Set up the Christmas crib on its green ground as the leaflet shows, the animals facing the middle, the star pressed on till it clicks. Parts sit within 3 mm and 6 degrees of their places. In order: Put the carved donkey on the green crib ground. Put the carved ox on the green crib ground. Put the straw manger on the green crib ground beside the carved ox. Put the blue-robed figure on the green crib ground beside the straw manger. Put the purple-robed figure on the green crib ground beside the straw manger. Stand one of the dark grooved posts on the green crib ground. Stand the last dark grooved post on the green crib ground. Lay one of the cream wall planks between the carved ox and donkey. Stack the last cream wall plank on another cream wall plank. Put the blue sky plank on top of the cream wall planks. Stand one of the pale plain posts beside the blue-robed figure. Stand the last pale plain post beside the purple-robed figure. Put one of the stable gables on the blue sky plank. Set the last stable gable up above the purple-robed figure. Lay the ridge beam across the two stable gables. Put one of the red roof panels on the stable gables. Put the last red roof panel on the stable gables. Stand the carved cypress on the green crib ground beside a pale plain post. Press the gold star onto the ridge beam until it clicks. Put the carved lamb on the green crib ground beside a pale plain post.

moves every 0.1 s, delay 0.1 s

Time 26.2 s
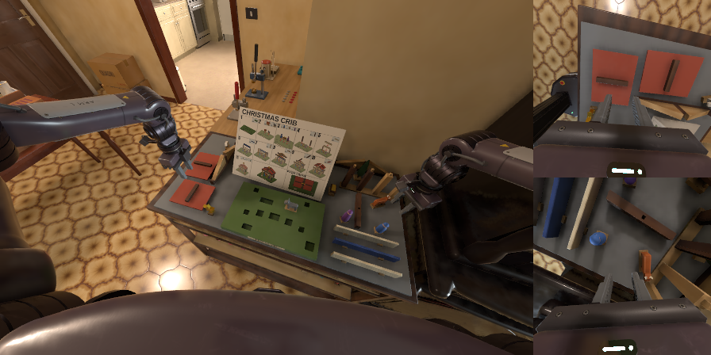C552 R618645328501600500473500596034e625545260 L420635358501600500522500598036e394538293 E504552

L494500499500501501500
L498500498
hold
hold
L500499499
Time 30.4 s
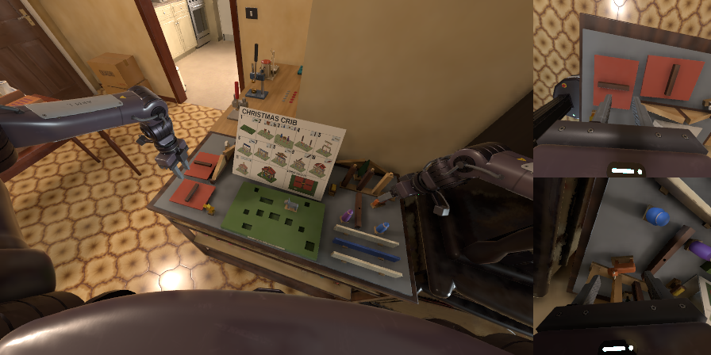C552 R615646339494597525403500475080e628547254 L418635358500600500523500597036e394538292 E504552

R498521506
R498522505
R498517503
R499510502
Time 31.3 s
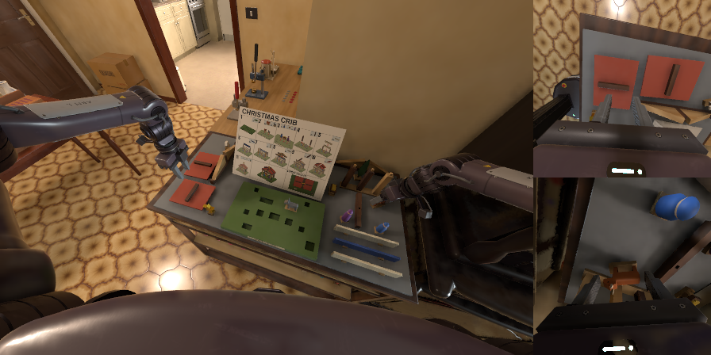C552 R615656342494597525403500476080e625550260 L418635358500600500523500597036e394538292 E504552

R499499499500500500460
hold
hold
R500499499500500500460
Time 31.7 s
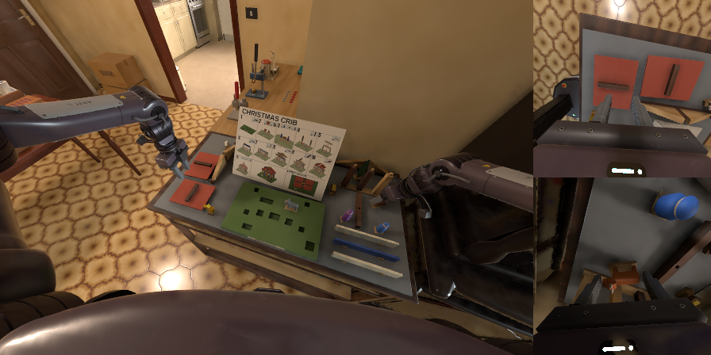C552 R614656342494597525403500476061e625550260 L418635358500600500523500597036e394538292 E504552

R500499499500500500490
R499499499500500500490
R499499499501500500490
hold
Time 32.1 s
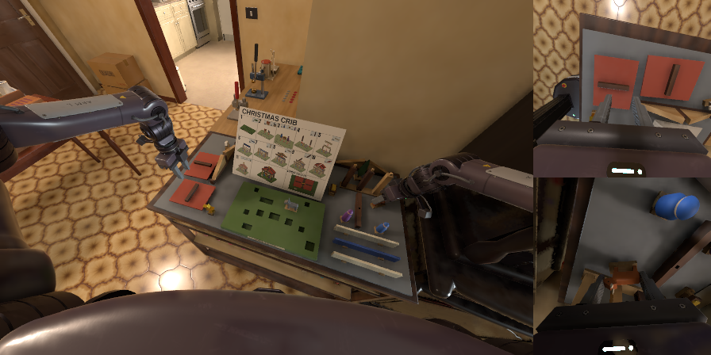C552 R614656342494597525403500476061e625550260 L418635358500600500523500597036e394538292 E504552

R500499499500500500500
hold
hold
hold
hold
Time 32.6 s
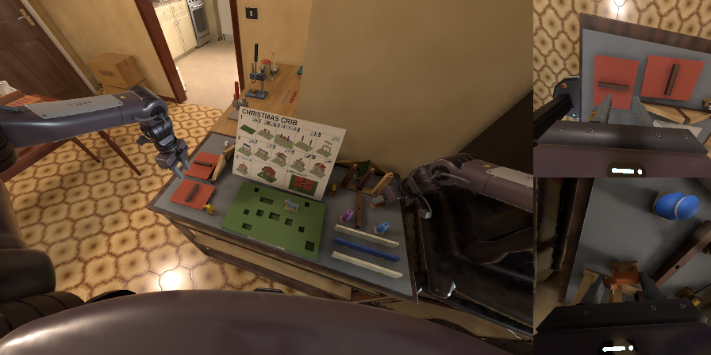C552 R614656342494597525403500476061e625550260 L418635358500600500523500597036e394538292 E504552

hold
R499490498
R498482499
R490480500500501500500
R480481500500502500500 L499499499
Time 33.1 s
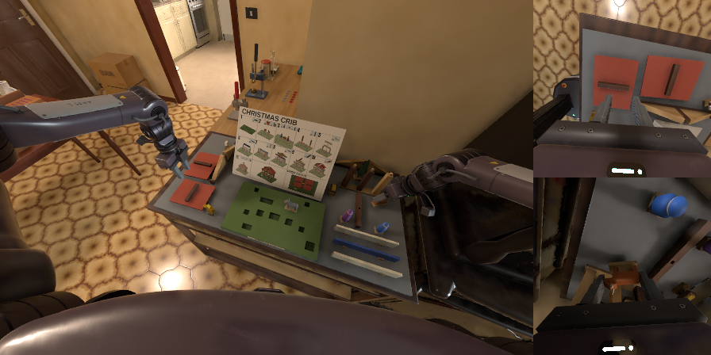C552 R612651342494597525403500476061e626548258 L418635358500600500523500597036e393538292 E504552

R466482502500504500500
R454483504499505500500
R447483504499506500500
R445484504500507500500
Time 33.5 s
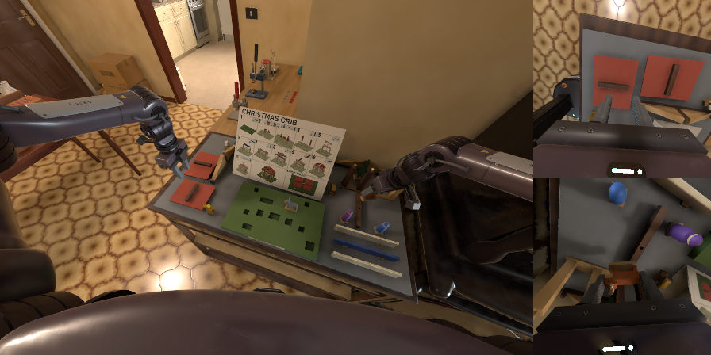C552 R594643344496597525401500484061e624546263 L418635358500600500523500597036e394538292 E504552

R444485504500508500500e483493531
R444486504499508500500e478493536
R444488505499508500500e474493537
R444491504500509500500
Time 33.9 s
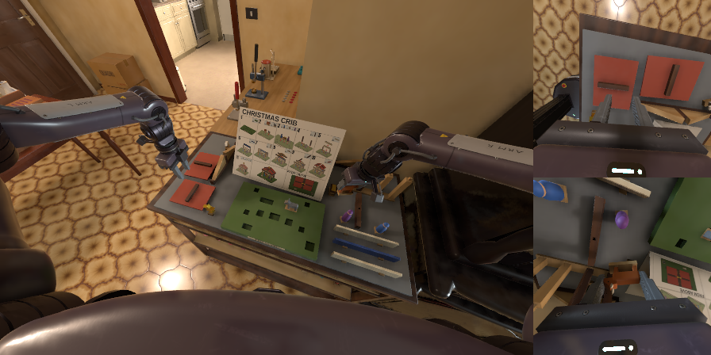C552 R569637346499597525400500496061e616543276 L418635358500600500523500597036e394538292 E504552

R444492505500510500500
R444494505500510500500
R444495505500509500500
R444497503501509500500
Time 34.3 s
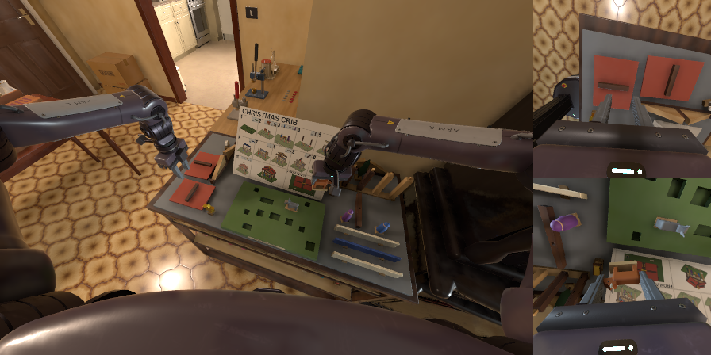C552 R547635348503597525400501509061e604542288 L418635358500600500523500597036e394538292 E504552

R444501500501509500500e452504529
R445505497501508500500e450504525
R447510492501507500500
R450513490501507501500
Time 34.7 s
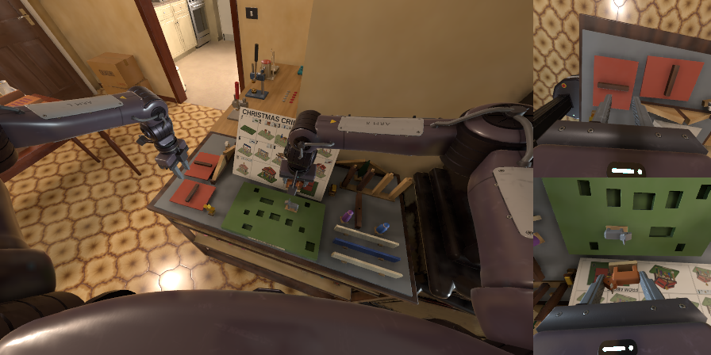C552 R520638347507597525403501523061e579545302 L418635358500600500523500597036e394538292 E504552

R456513489500506501500
R463513490500504500500
R472514492501503500500
R481514493501502500500
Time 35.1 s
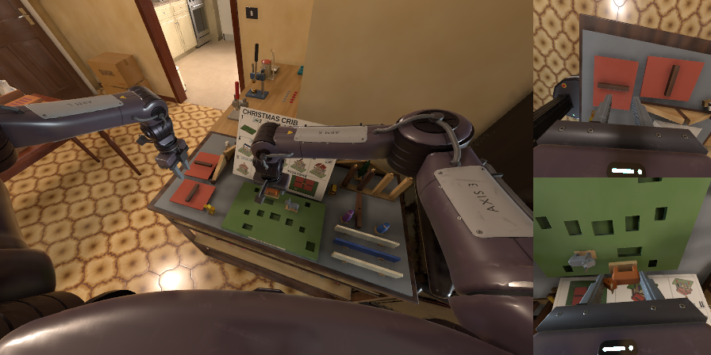C552 R502644343509597525405501530061e562551305 L418635358500600500523500597036e395538292 E504552

R490512496
R497510498
R501505499500500501500
hold
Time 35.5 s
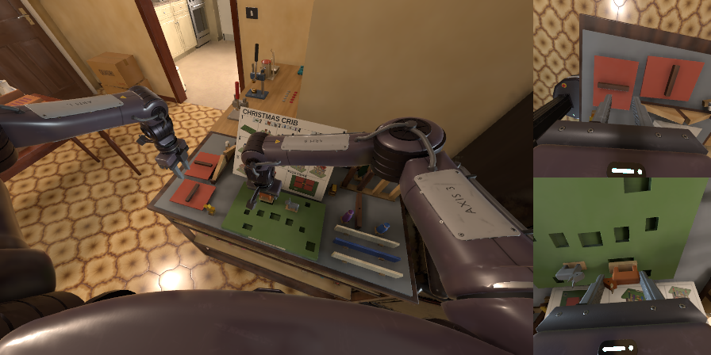C552 R499649342508597525405500531061e559554305 L418635358500600500523500597036e395538292 E504552

hold
hold
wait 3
R502499499
hold
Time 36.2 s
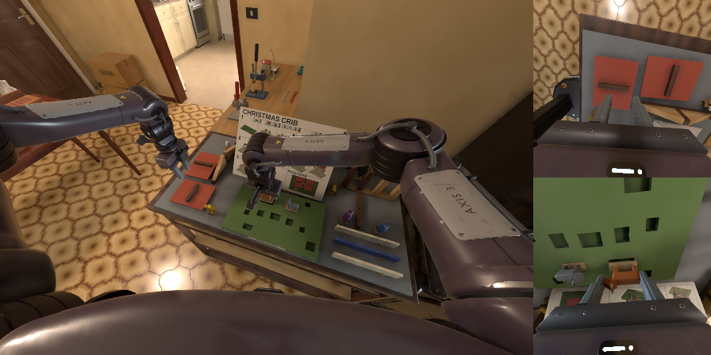C552 R500649342508597525405500531061e559554305 L418635358501600500523500597036e394538292 E504552

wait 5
R502500498
R502502498
R502504498
R502505498
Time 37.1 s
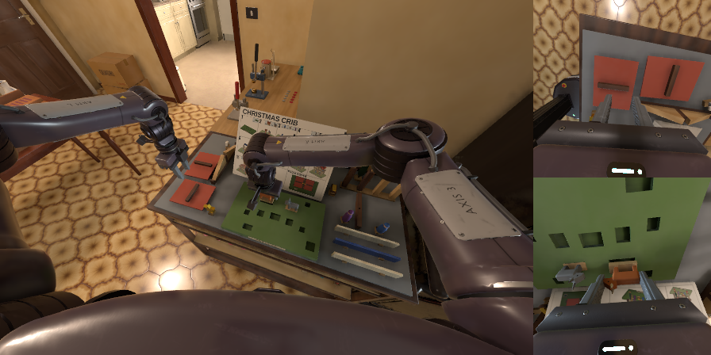C552 R500649342508597525405500531061e560555305 L418635358500600500523500597036e394538292 E504552

R501504498
R501504499
R501504499
R501504499
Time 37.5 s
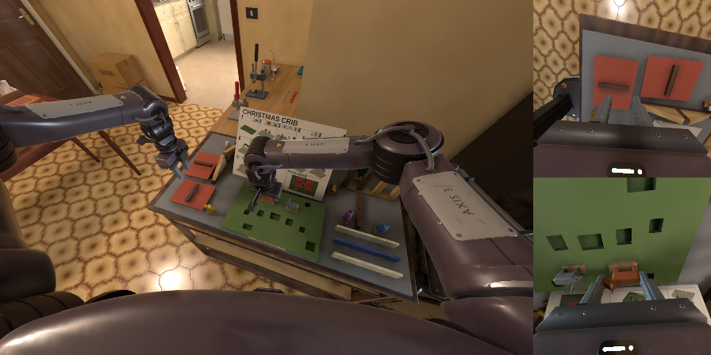C552 R500652342508597525405500531061e560556305 L418635358500600500523500597036e395538292 E504552

R501503499
R501504499
R501503499
hold
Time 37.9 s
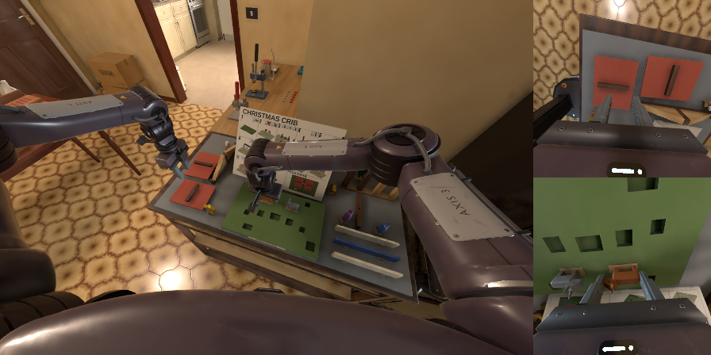C552 R500654342508597524405500531061e559557305 L418635358500600500523500597036e395538292 E504552

hold
R501501499500500500515
R501501499500500500509
hold
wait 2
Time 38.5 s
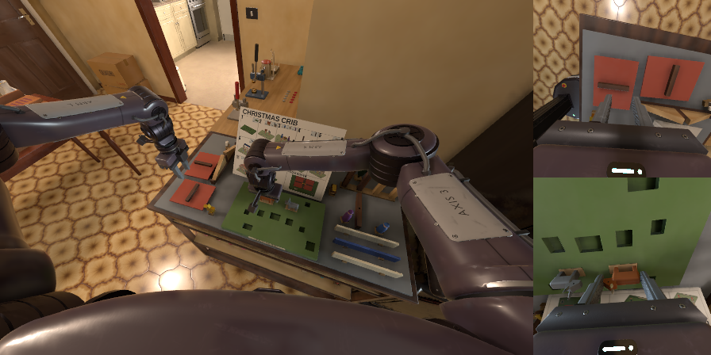C552 R500654342508597524405500531076e559557305 L418635358500600500523500597036e395538292 E504552

hold
hold
hold
R501494498
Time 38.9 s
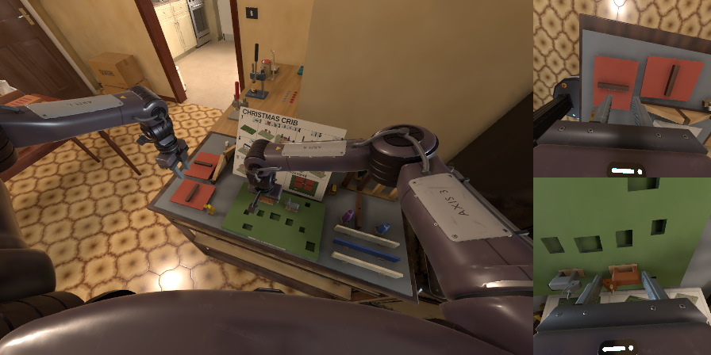C552 R500654342508597524405500531070e559557305 L418635358500600500523500597036e394538292 E504552

R500486496
R500480494e499484501
R501478493e499479501
R510480495e506481500
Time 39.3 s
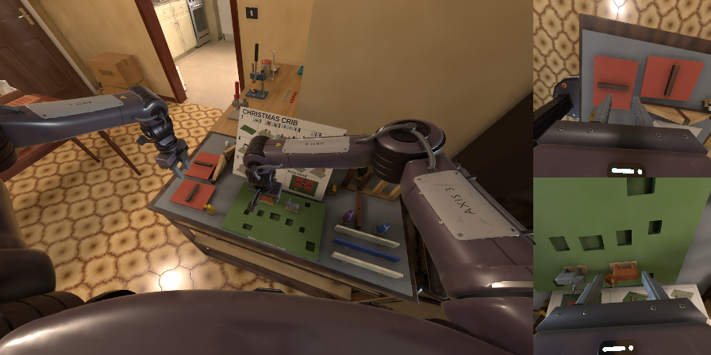C552 R500649341508597524405500531070e560553305 L418635358500600500523500597036e394538292 E504552

R524485497e520486498
R538488499500501500488e534490495
R550489501e541490492
R555492502499496499500
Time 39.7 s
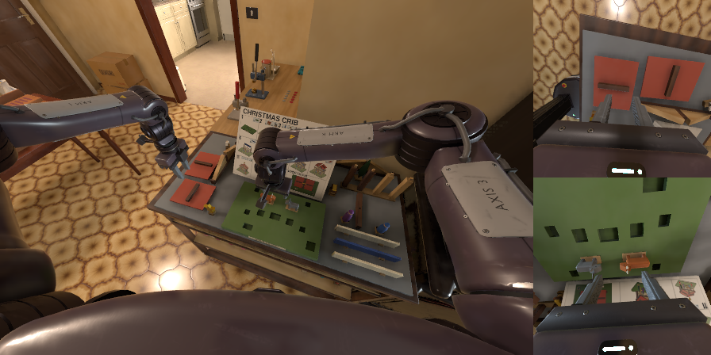C552 R512641340508597525405500532070e575544303 L419635358501600500523500597036e395538292 E504552

R554495501497489498500
R549496501495482497500
R542498501494476496500
R536500501494472496500
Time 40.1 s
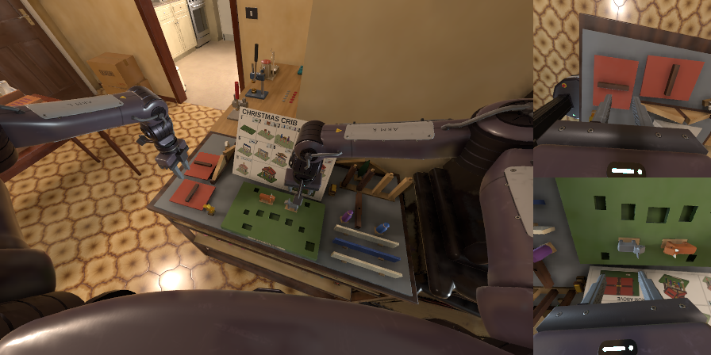C552 R534639342507597521401505511058e591541296 L418635358500600500523500597036e394538292 E504552

R533502501493470496500
R532502501493470496500e512492491
R530503501494470497500e508492493
R529503502494470498500
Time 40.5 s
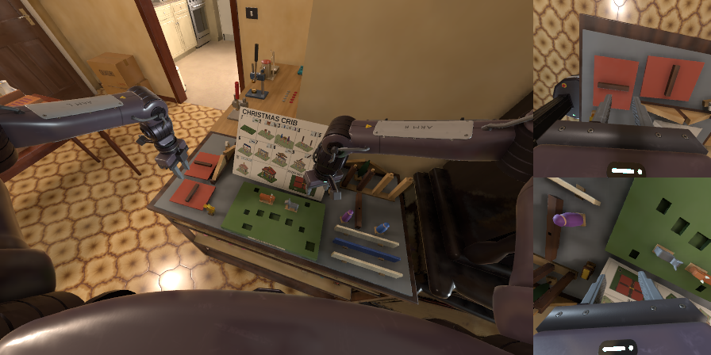C552 R549640343505599514407509465058e598537292 L418635358500600500523500597036e394538292 E504552

R529503504494470498500
R528505507495470499500
R527506510495471500500e500504501
R524507514495473500500e496510505
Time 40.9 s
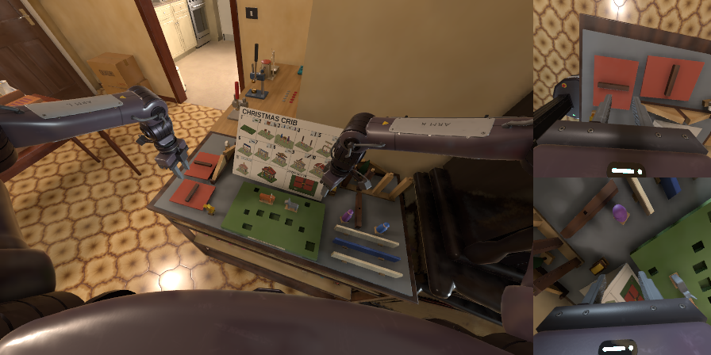C552 R561643346502600507432506427058e601537290 L418635358500600500523500597036e394538292 E504552

R519508517496476500500e492516509
R514510517497480500500e488515511
R511512516498483500500e485513512
R507512511499488500500e487513510
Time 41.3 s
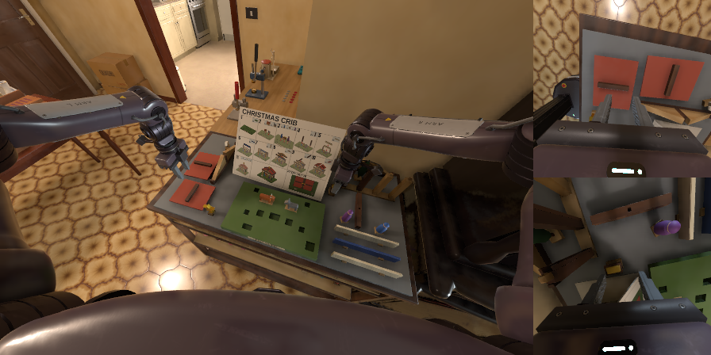C552 R569647354501600501461501408058e597542293 L418635358500600500523500597036e394538292 E504552

R503510505e493515506
R501507500500499500500
hold
hold
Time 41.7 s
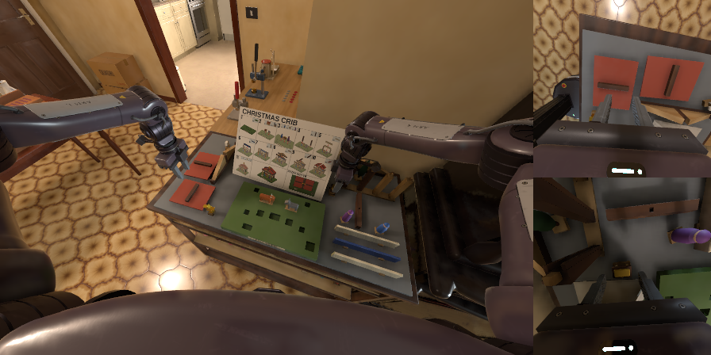C552 R570651356500600500468500405058e596546294 L418635358500600500523500597036e394538292 E504552

hold
hold
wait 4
R501506499
R501512499500499501500
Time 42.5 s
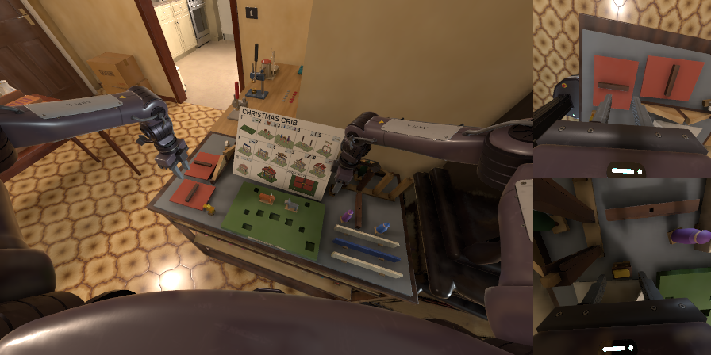C552 R570651356500600500468500405058e595547295 L418635358500600500523500597036e394538292 E504552

R500515499
R500515499
R500512498
R500507498
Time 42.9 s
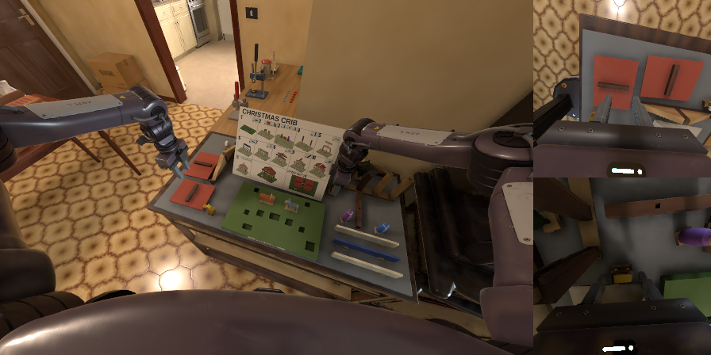C552 R570658356500600500469499405058e594551295 L418635358500600500523500597036e394538292 E504552

R501503499
hold
hold
R500499498500500500460
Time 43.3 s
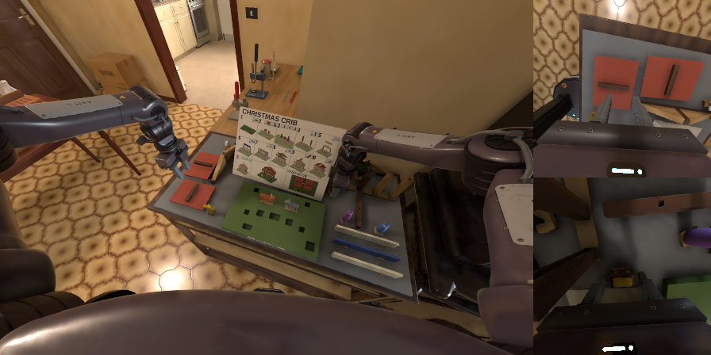C552 R570660356500600500469500405058e594551296 L418635358500600500523500597036e394538292 E504552

R500499498500500500460
R500499499500500500460
hold
R501500498500500500460
R501500498500500500461
hold
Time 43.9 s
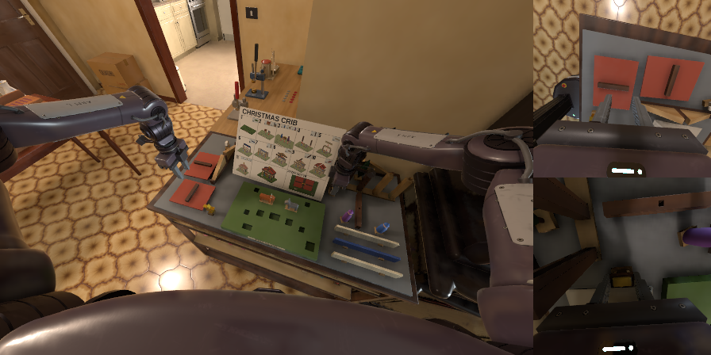C552 R570659356500600500469500405039e594551296 L418635358500600500523500597036e394538292 E504552

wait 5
R501491498
R500482496500501500500
R496475490500505500500
R491473481500510500500
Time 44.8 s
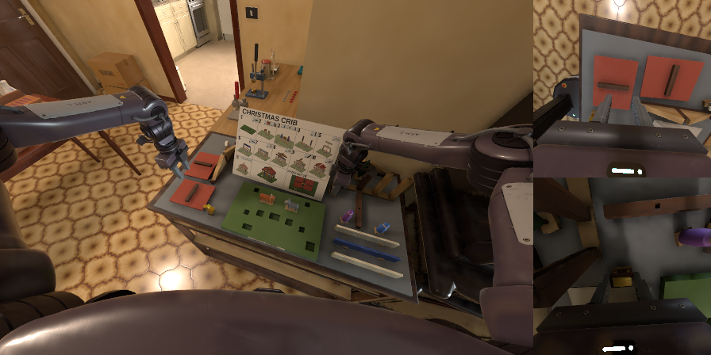C552 R570655355500600500467500405039e596547294 L418635358500600500523500597036e394538292 E504552

R486470470500517500500
R482469461500523500500
R480471460500525500500
R479475464499526500500
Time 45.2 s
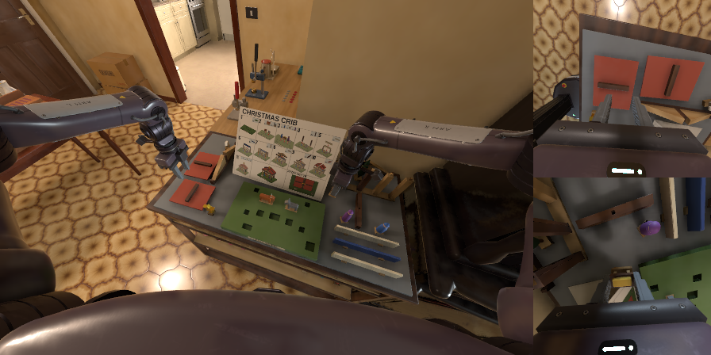C552 R563641342500600501442500419039e606542286 L418635358500600500523500597036e394538292 E504552

R475482470499526500500e501492498
R469488476500526500500e491488506
R464496481499526500500e485496513
R459502486499527500500e480502518
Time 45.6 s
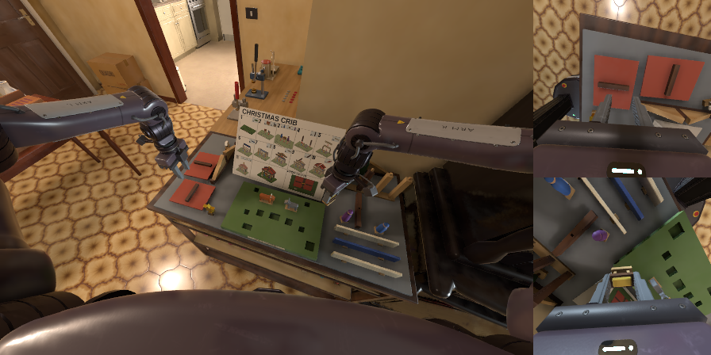C552 R551635330500600500415500448039e604539288 L418635358500600500523500597036e394538292 E504552

R455509490500529500500e470501523
R452513494500531500500e464505525
R451515495500531500500e462513524
R451515496501529501500e461518521
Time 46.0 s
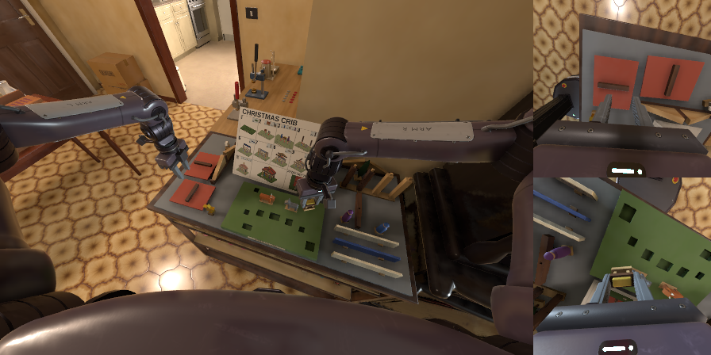C552 R531639326501600499400500490039e589542298 L418635358500600500523500597036e394538292 E504552

R455514496501524501500
R461513496500520500500
R470514497500515500500
R479514497501509501500
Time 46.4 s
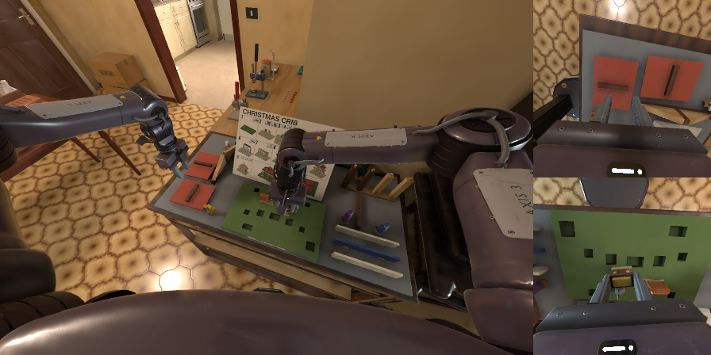C552 R511646324501600499403501525039e575550303 L418635358500600500523500597036e394538292 E504552

R489512498501505501500
R498509499
R501505499500500500500
R501501499
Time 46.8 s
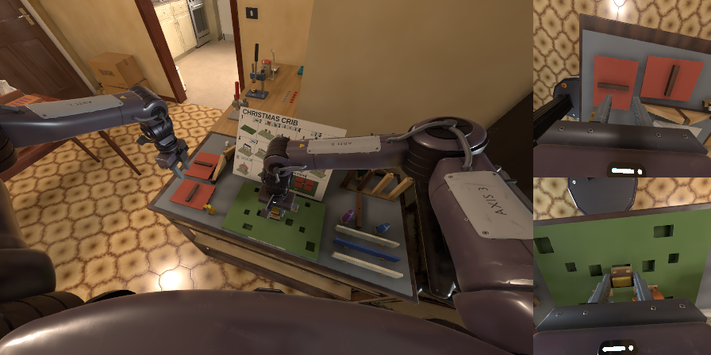C552 R507651324500600500405500531039e572553304 L418635358500600500523500597036e394538292 E504552

hold
hold
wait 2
R501500499
R501501499
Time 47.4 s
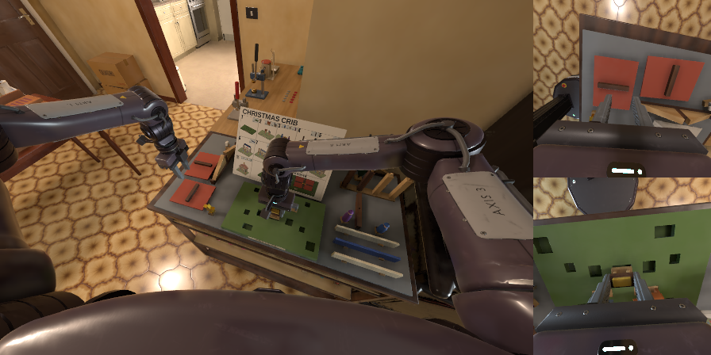C552 R507651324500600500405500531039e572553304 L418635358500600500523500597036e394538292 E504552

R501502499
R501503499500500501500
R501503498
R501503498
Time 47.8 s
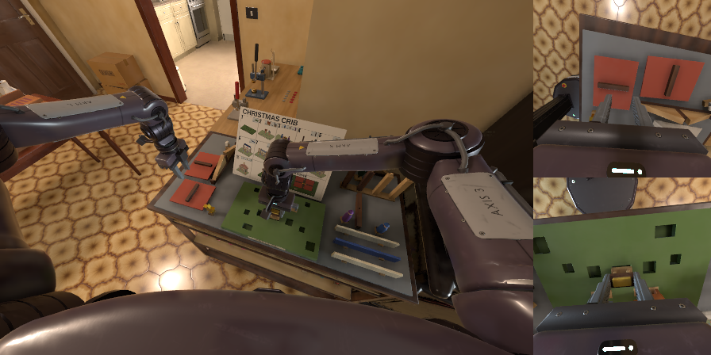C552 R507653324499600500405499531039e572554304 L418635358500600500523500597036e394538292 E504552

R501504499
R501504499
R501504498
R501504499
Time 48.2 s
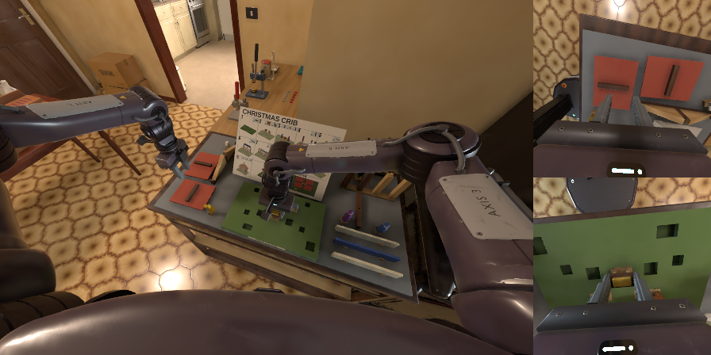C552 R507655324499600500405499531039e572555304 L418635358500600500523500597036e394538292 E504552

R501504499
R501504499
R500503499
hold
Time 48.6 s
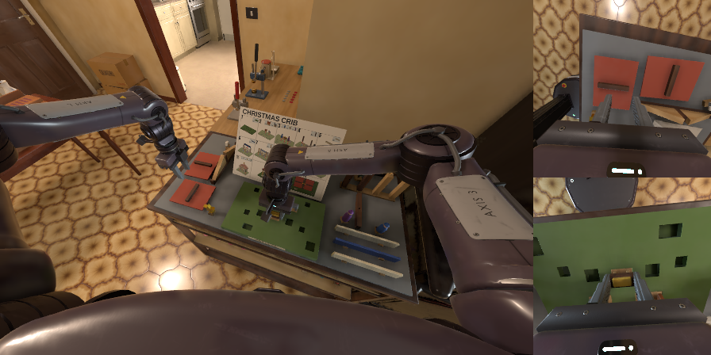C552 R507657324500600500405500531039e571556304 L418635358500600500523500597036e394538292 E504552

hold
R500501499500500500514
R501501499500500500509
hold
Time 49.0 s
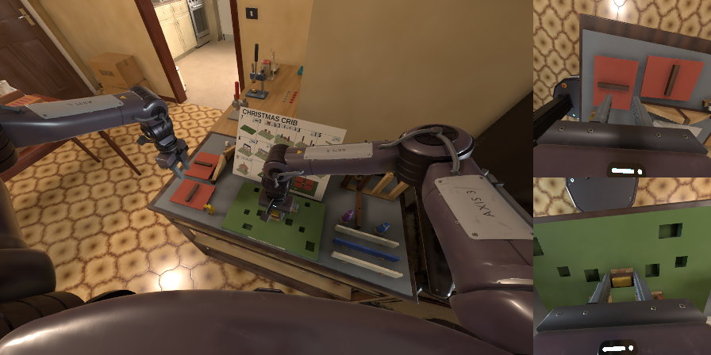C552 R507657324500600500405500531039e571556304 L418635358500600500523500597036e394538292 E504552

hold
hold
hold
R500497498
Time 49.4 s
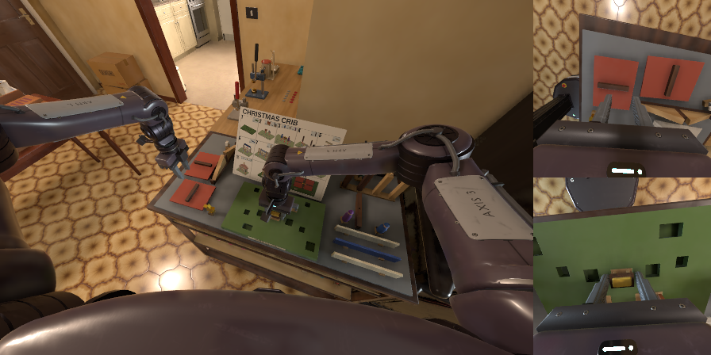C552 R507657324500600500405500531048e571556304 L418635358500600500523500597036e394538292 E504552

R500490498
R502483499
R509482498500504500500
R518485496500509500495
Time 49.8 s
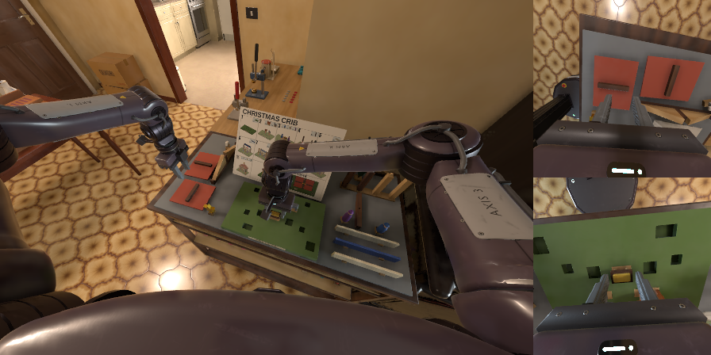C552 R508652324500600500405500532048e572554304 L418635358501600500523500597036e394538292 E504552

R530488495500516500500
R542490494500523500500e536494488
R546491494500528500500
R545491493500530500500
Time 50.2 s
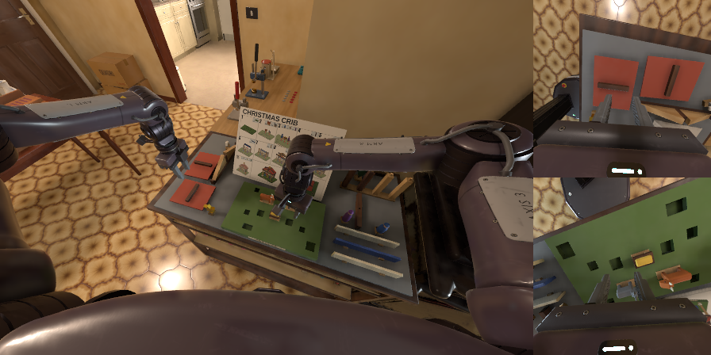C552 R522647322500600500418499558043e585551300 L418635358501600500523500597036e394538292 E504552

R542492493499531500500e533490481
R540492494499531500500e528489481
R537493495500531500500e526495480
R537494494500531500500e526498478
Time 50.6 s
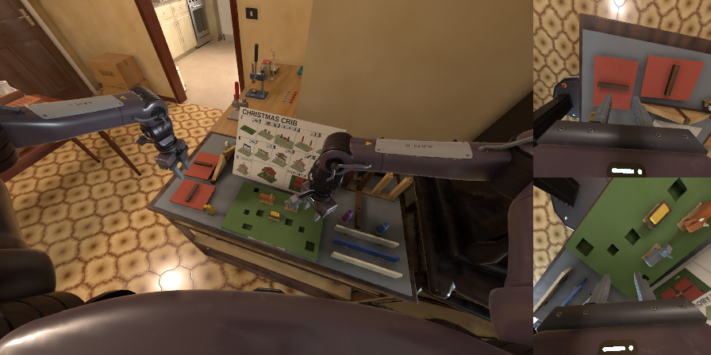C552 R542643320499600500460500592043e604548289 L418635358501600500523500597036e394539292 E504552

R537494494500531500500
R537495494499531500500
R537496494499531500500
R536497495500531499500
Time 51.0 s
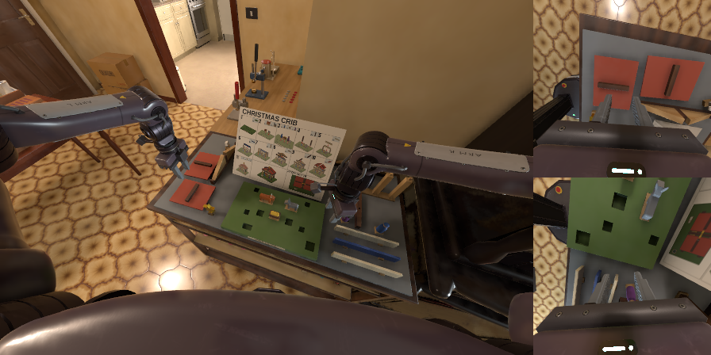C552 R558641318499600500508500600043e615548277 L418635358500600500523500597036e394538292 E504552

R536498495500531499500
R537498494500531500500
R538499494500532500500
R539500494500531500500
